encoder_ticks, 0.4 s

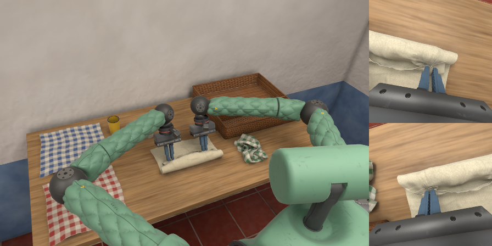R joints 84 41 -87 102 -75 98 -112, 712 -147 36, -37 4 -93, 10 99 0, 2. L joints 86 28 -90 94 106 -99 62, 730 23 36, -37 4 -93, 10 99 0, 8. Torso joints 536. Base. Camera -130 466 1019, 67 -40 -63, -48 -87 4
3002,2516,1058,3204,1195,3166,768,2,3032,2362,1020,3121,3249,925,2752,8,536,0,0,2048

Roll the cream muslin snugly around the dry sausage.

2996,2512,1055,3193,1196,3168,762,5,3024,2359,1019,3111,3248,927,2744,8,536,0,0,2048
